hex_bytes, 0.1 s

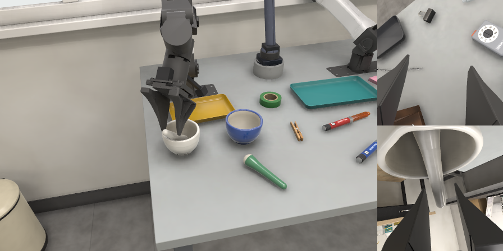R -62 401 518, -24 70 -67, 92 -6 -40, 36. L 597 362 689, 11 65 -75, -78 53 35, 75. Camera 1289, -4 60 80, 100 6 0

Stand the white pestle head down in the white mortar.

80080080080080080080D800800800800800800000
